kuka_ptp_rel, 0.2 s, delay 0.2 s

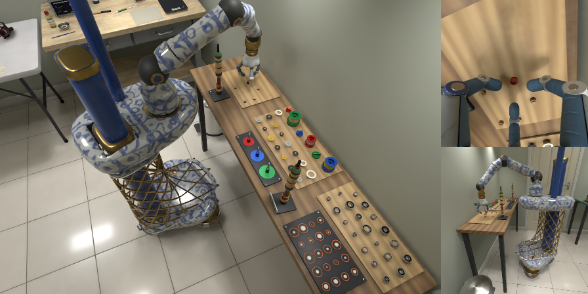R joints 17 60 30 86 -37 45 92, 584 24 827, -1 0 -100, 43 -90 -1, 45, tips 0 -31 133, 26 15 132, -27 15 132. Torso joints 588. Base. Camera -251 -774 1760, 37 46 -81, 77 -63 -1

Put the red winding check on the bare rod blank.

GRIP(45.0)
